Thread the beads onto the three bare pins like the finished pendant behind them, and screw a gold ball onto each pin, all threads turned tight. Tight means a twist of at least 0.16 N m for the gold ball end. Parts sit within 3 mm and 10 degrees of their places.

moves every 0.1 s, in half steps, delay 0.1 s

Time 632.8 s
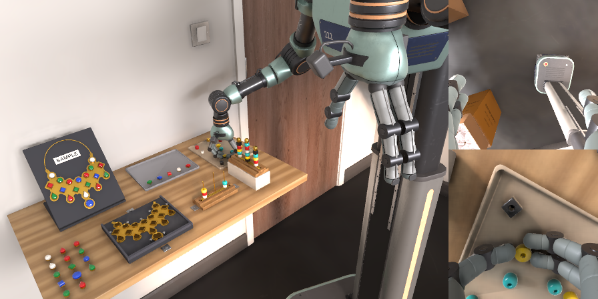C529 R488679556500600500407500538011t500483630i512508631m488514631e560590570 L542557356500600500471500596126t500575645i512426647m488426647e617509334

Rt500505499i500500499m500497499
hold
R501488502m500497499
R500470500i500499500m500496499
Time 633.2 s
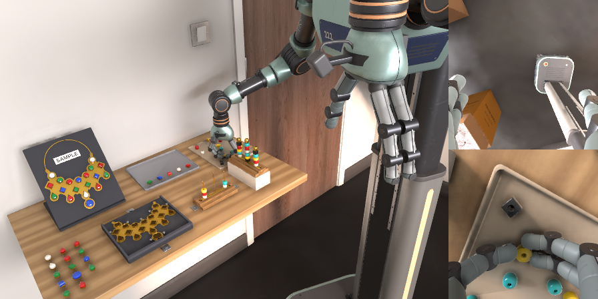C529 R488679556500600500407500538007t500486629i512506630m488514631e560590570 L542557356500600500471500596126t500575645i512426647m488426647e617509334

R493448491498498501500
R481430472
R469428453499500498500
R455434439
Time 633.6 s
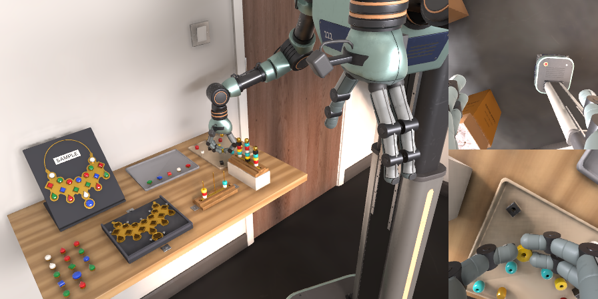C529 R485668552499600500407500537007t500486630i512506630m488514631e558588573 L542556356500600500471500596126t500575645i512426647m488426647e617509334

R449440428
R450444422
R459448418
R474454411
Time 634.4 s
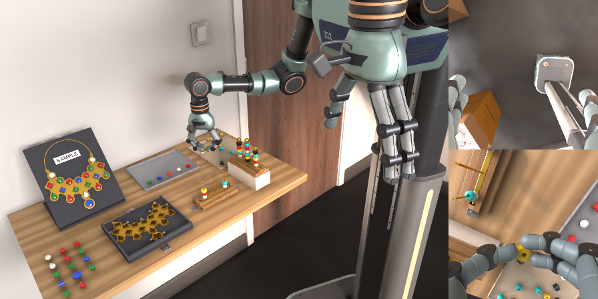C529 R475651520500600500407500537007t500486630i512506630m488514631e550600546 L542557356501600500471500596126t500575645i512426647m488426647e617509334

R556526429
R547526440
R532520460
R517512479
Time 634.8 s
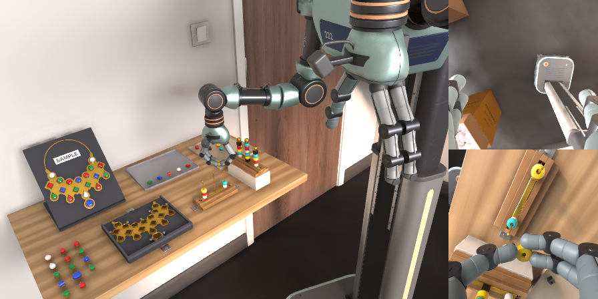C529 R486655504500600500407500537007t500486630i512505630m488514631e562604528 L542557355500600500471500596126t500575645i512426647m488426647e617509334

R506506495
hold
R501498502
hold
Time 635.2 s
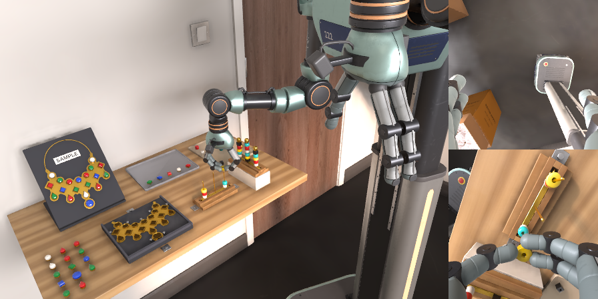C529 R488657501500600500407500537007t500486630i512505630m488514631e564604524 L542557355500600500471500596126t500575645i512426647m488426647e617509334

hold
R502504503
R504508505
R504512505
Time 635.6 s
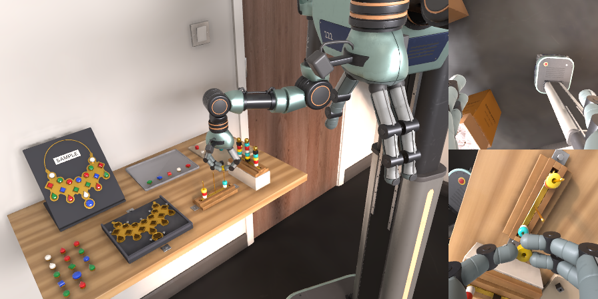C529 R488658501500600500407500537007t500486630i512505630m488514631e564604524 L542557355500600500471500596126t500575645i512426647m488426647e617509334

R501514502
R501518502
R501524502
R501530502
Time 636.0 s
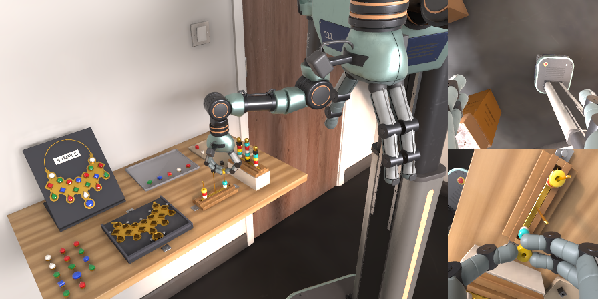C529 R489662501500600500407500537007t500486630i512505630m488514631e565604524 L542557355500600500471500596126t500575645i512426647m488426647e617509334

R501534502
R501530502
R501522502
hold
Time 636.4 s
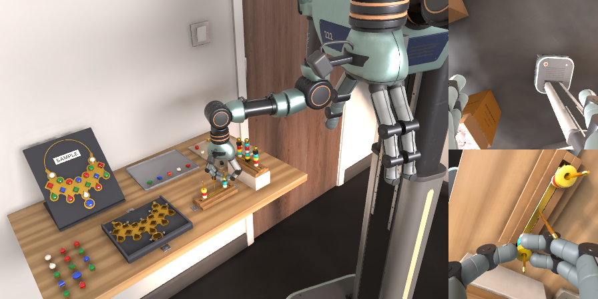C529 R489668501501600500407501537007t500486630i512505630m488514631e564604524 L542557355500600500471500596126t500575645i512426647m488426647e617509334

hold
R502500503
R502500503
hold
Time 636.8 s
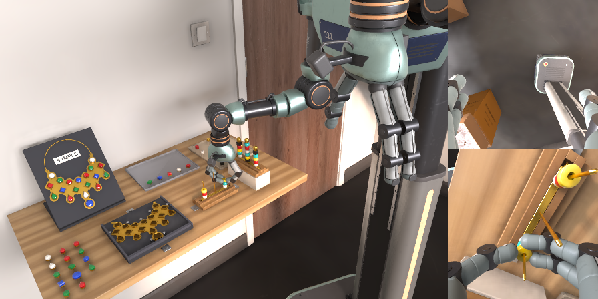C529 R489669501500600500407500537007t500486630i512505630m488514631e564604524 L542557355500600500471500596126t500575645i512426647m488426647e617509334

hold
R500498503t500501499m500498499
R500496503t500499500m500499500
R501496502t500498500i500502500m500502500
R501492502t500497500i500503500m500503500
R501474502t500496500i500505500m500505500
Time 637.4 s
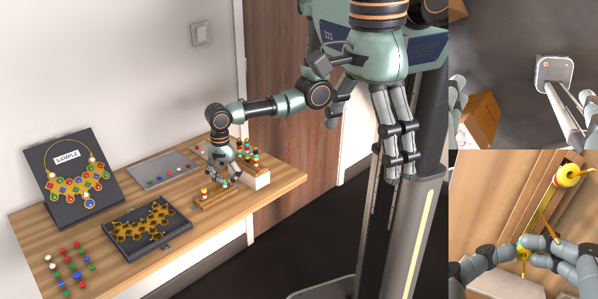C529 R488669501500600500407500537009t500484630i512506630m488514631e564604525 L542557355500600500471500596126t500575645i512426647m488426647e617509334

R501454504t500496500i500510501m500505500
R495434519501506502500t500498500i500509501m500502500
R488424540500514500500i500507501
R476442570500520500500m500499499
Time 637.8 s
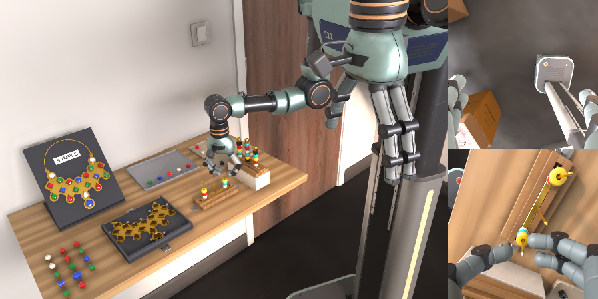C529 R488658503500600500408500540020t500480630i512515630m488519631e563604529 L542557355500600500471500596126t500575645i512426647m488426647e617509334

R465470595500524500500i500502500
R461490609500526500500
R461496609499526498500
R461504609500526500500
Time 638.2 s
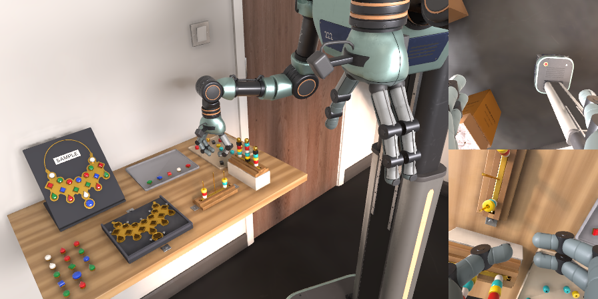C529 R480652522500600500417500555021t500480630i512518631m488518630e554599553 L542557356500600500471500596126t500575645i512426647m488426647e617509334

R461516606500526500500
R463526602500526500500
R461532603500526500500
R463538599500526503500
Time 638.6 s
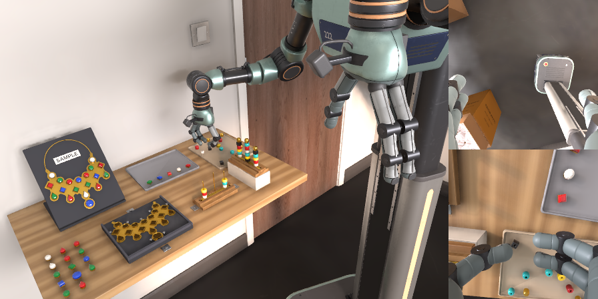C529 R473655542501600500427500569021t500480630i512518631m488518630e548592565 L542556356500600500471500596126t500575645i512426647m488426647e617510334

R463544599500526503500
R465548598501526502500
R467550594501524502500
R473546579501520502500
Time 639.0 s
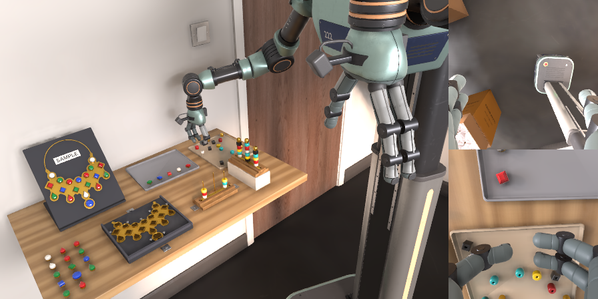C529 R464665563500600499442501581021t500480630i512518631m488518630e541587570 L542556356500600500471500596126t500575645i512426647m488426647e617510334

R479536564501516502500
R488522540501510502500
R496510518502506499500
R501502504
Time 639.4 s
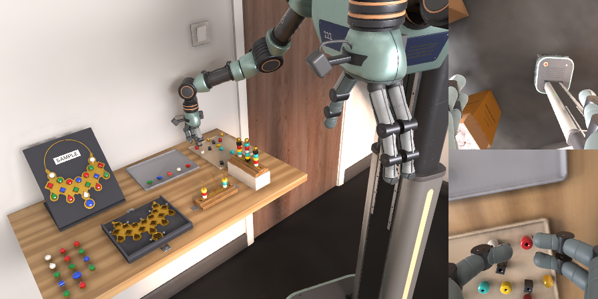C529 R459673577500600499452500588021t500480630i512518631m488518630e533585567 L542556356500600500471500596126t500575645i512426647m488426647e617510334

R500498500501500502500
R502498499
hold
R503500500
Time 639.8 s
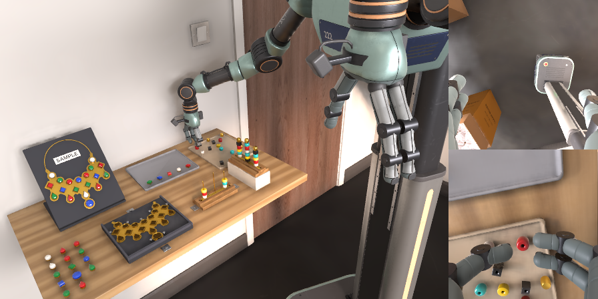C529 R459673577500600500453500588021t500480630i512518631m488518630e532585567 L542556356500600500471500596126t500575645i512426647m488426647e617510334

R503506500
R503514500
R501518502
R501520502
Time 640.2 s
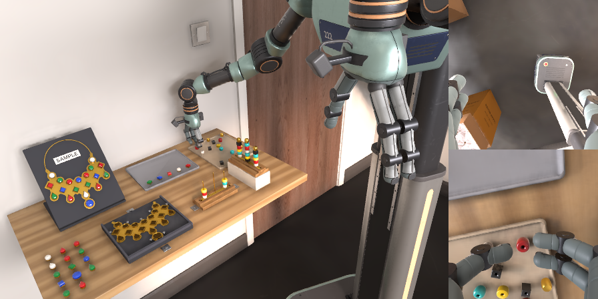C529 R459675577500600500453500588021t500480630i512518631m488518630e532585566 L542556356500600500471500596126t500575645i512426647m488426647e617509334

R501516502500500500500
R503510500
hold
R502500499
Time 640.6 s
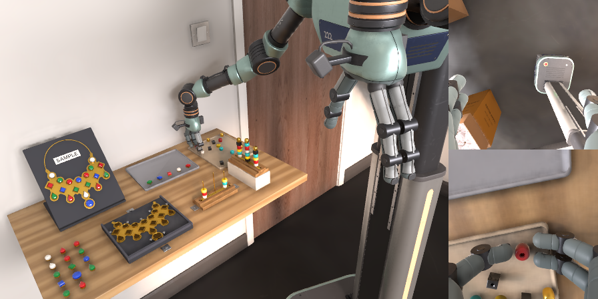C529 R459678577500600500453500588021t500480630i512518631m488518630e530586563 L542557356500600500471500596126t500575645i512426647m488426647e617509334

hold
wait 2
Rt500506500i500495500m500495500
hold
Ri500495500m500495500
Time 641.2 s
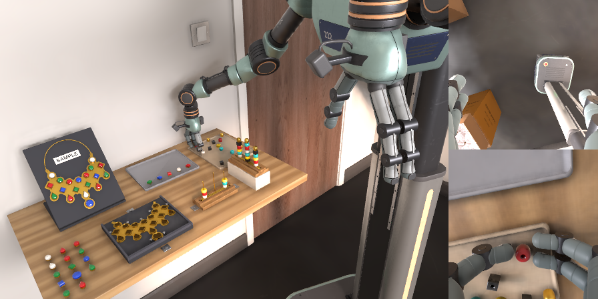C529 R459679577500600500453500588014t500484630i512515631m488515630e530586563 L542556356500600500471500596126t500575645i512426647m488426647e617509334

Rt500503500i500495500m500495500
Rt500498500i500495500m500501500
Ri500495500m500501500
Ri500495500
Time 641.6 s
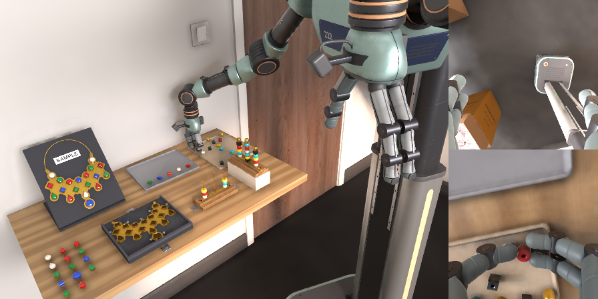C529 R459679577500600500453500588010t500485630i512510631m488514631e530586563 L542556356500600500471500596126t500575645i512426647m488426647e617509334

Ri500495500
Rt500503499i500499499m500498499
Rt500502500i500499500m500499500
Rt500506500i500498500m500495500
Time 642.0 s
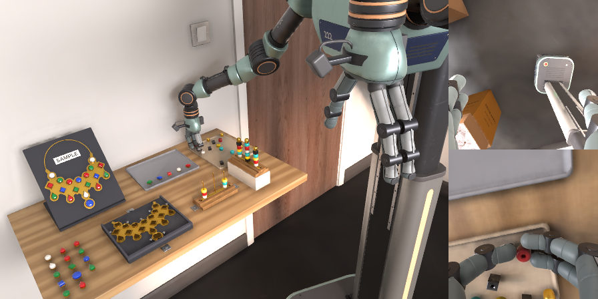C529 R459679577500600500453500588008t500485630i512506630m488514631e530586563 L542556356500600500471500596126t500575645i512426647m488426647e617509334

Rt500501500i500499500m500499500
Rt500502498i500498499m500498498
hold
R501492502t500503498i500498499m500496498
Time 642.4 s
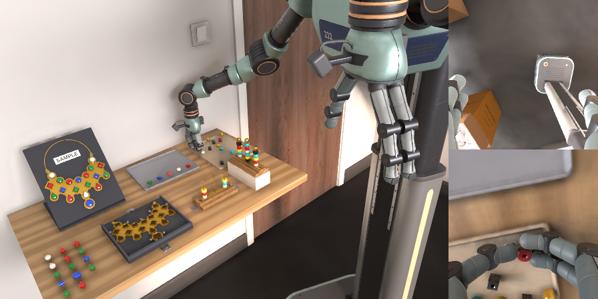C529 R459679577500600500453500588006t500486629i512505630m488514631e530586563 L542556356500600500471500596126t500575645i512426647m488426647e617509334

R502474499500498500500
R505456491500494500500
R515444468500486500500
R526444442500480500500
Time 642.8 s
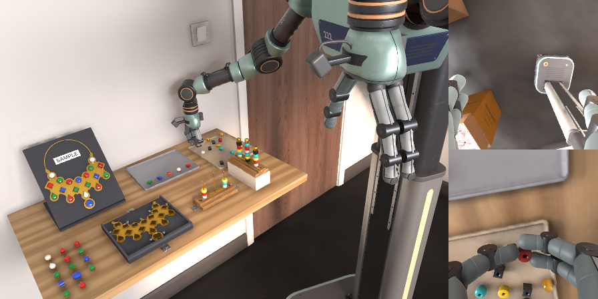C529 R460672576500600500450500587004t500487629i512503630m488514631e533585566 L542557356501600500471500596126t500575645i512426647m488426647e617509334

R534454420500478500500
R536466409499476498500
R538474402499476498500
R538476402500476500500
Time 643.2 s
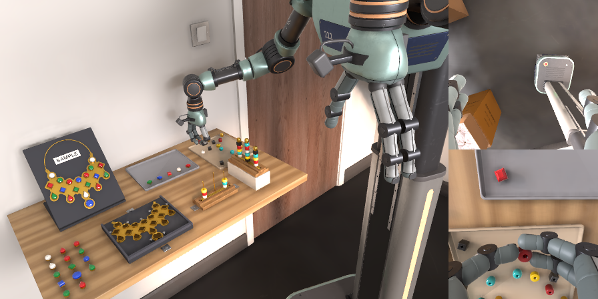C529 R466664558500600500436500577004t500487629i512503630m488514631e543587569 L542556356500600500471500596126t500575645i512426647m488426647e617509334

R539476404500476500500
R538474405499476498500
R539474404499476498500
R538476402497476500500
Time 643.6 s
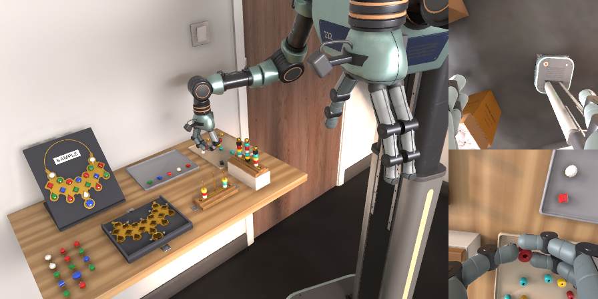C529 R474659538500600500424500565004t500487629i512503630m488514631e550593562 L542557356501600500471500596126t500575645i512426647m488426647e617509334

R538478405500476500500
R538482405500476500500
R538492405499476498500
R537500408499476498500
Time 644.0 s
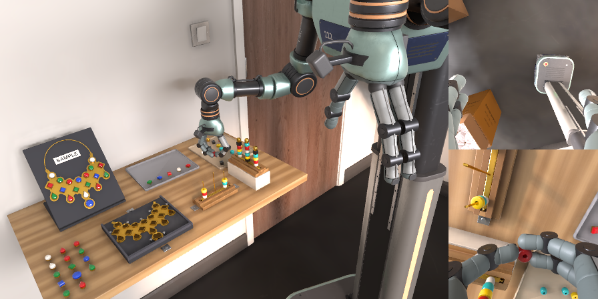C529 R482655517500600500413500550004t500487629i512503630m488514631e557601546 L542557356500600500471500596126t500575645i512426647m488426647e617509334

R530506424500480500500
R523508442500486500500
R514506466500492500500
R507504487
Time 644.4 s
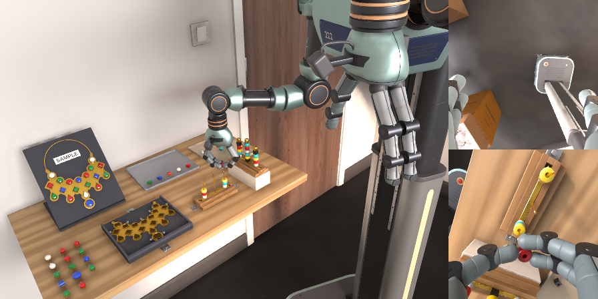C529 R488656502500600500408500539004t500487629i512503630m488514631e563604527 L542557355500600500471500596126t500575645i512426647m488426647e617509334

hold
hold
hold
hold
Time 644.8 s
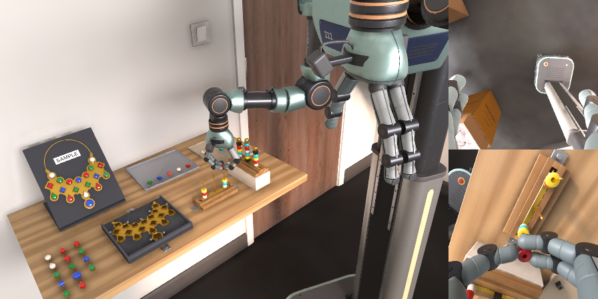C529 R488656501500600500407500538004t500487629i512503630m488514631e564604524 L542557356500600500471500596126t500575645i512426647m488426647e617509334

R502502503t500502500m500495498
R504506502500498500500
R504510502
R501514502
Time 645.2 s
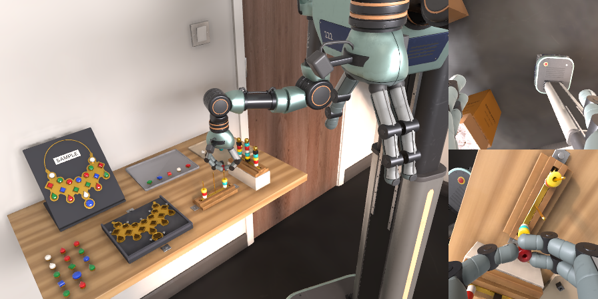C529 R489657501500600500407500537004t500487630i512503630m488513631e565604524 L542557355500600500471500596126t500575645i512426647m488426647e617509334

R500524503
R500532503
R501532502
R501526502
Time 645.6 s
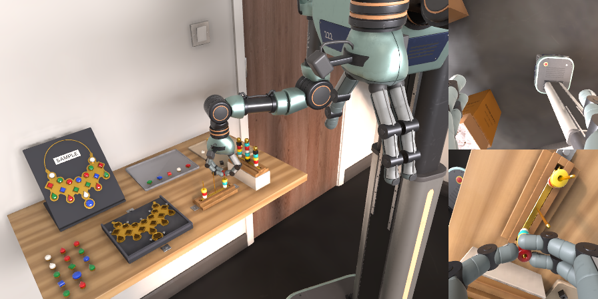C529 R489663501500600500407500537004t500487630i512503630m488513631e565604524 L542557355500600500471500596126t500575645i512426647m488426647e617509334

R501514502
R502504503
hold
hold
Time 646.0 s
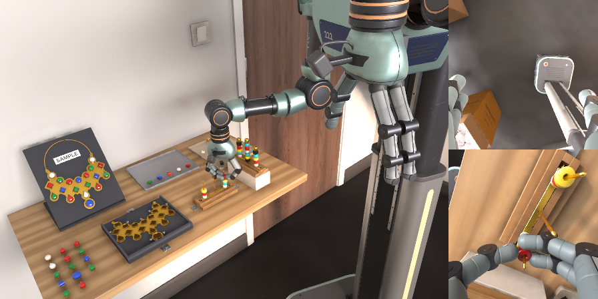C529 R489666501500600500407500537004t500487630i512503630m488513631e565604524 L542557355500600500471500596126t500575645i512426647m488426647e617509334

Rt500502500m500497498
R501498502t500501500m500499499
R501496502t500499500i500501500m500501500
R501492502t500498500i500503500m500502500
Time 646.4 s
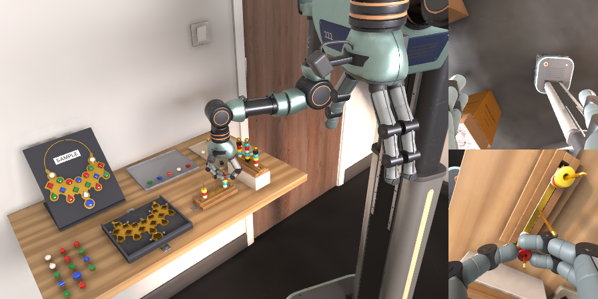C529 R489666501500600500407500537005t500487630i512503630m488514631e565604524 L542557355500600500471500596126t500575645i512426647m488426647e617509334

R501476502t500496499i500504500m500503500
R496460505498502501500t500495500i500505500m500504500
R482452522500506500500i500511501
R465458543500510500500t500499500i500510501m500500499
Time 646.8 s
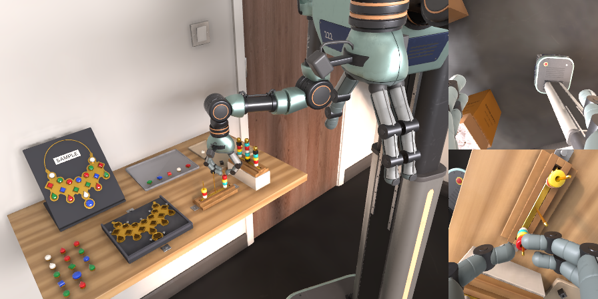C529 R488660501500600500408500538013t500482630i512507629m488517631e565604524 L542557355500600500471500596126t500575645i512426647m488426647e617509334

R447482562500514500500
R436510575499516498500
R435524583499516498500i500502500
R438524586500516500500
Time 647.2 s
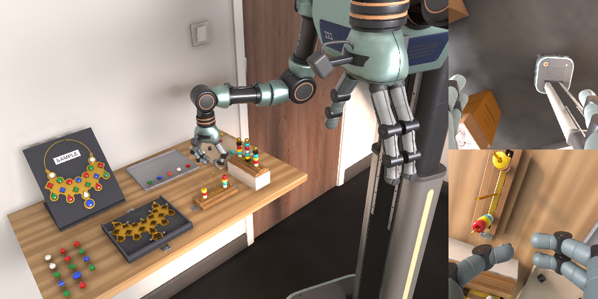C529 R476658514501600500412501547018t500482630i512516630m488517630e554603536 L542557355500600500471500596126t500575645i512426647m488426647e617509334

R453524590500514503500
R466524597500514503500
R483526602500516500500
R493526602500516500500
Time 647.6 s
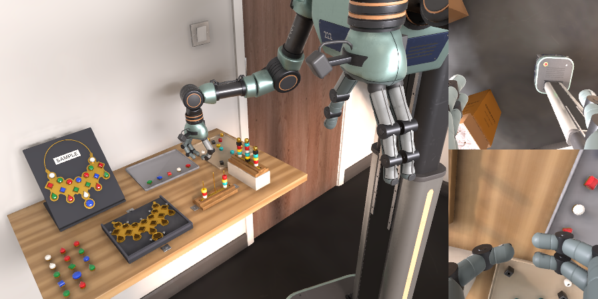C529 R466665537500600500419501558018t500482630i512517630m488517630e543596554 L542557356500600500471500596126t500575645i512426647m488426647e617510334

R504526603501516502500
R514526603501516502500
R523524604500516500500
R525522597498514501500
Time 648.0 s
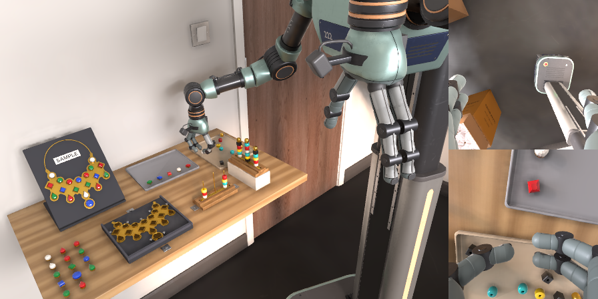C529 R468670556500600500425500566018t500482630i512517630m488517630e544591563 L542556356500600500471500596126t500575645i512426647m488426647e617510334

R525520584501512502500
R522514564501510502500
R513508540500506500500
R508504519
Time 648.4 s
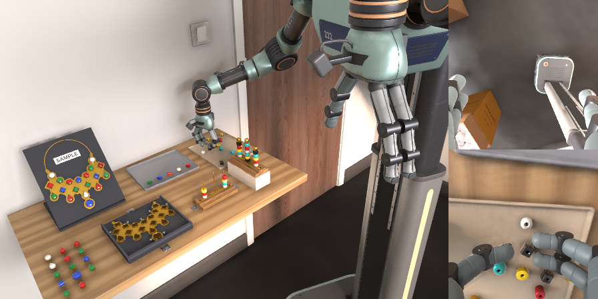C529 R472674572500600500431500572018t500482630i512517630m488517630e546586573 L542556356500600500471500596126t500575645i512426647m488426647e617509334

hold
R501498502
hold
R503498500
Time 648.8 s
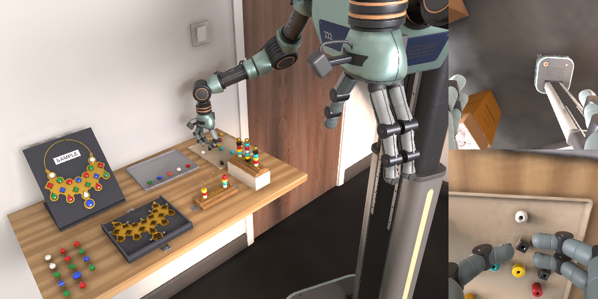C529 R472674573500600500431500573018t500482630i512517630m488517630e546585574 L542557356500600500471500596126t500575645i512426647m488426647e617509334

hold
R503506500
R502514503
R501520502
R502520499
